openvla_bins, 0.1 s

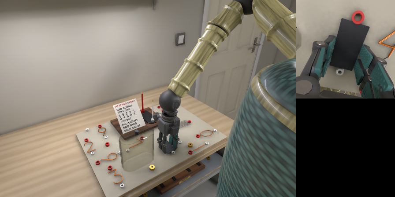R 90 211 888, 2 87 48, 87 -26 43, 46. Base. Camera 648, -2 -87 -49

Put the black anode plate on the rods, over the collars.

127 126 128 128 128 128 95 128 128 128
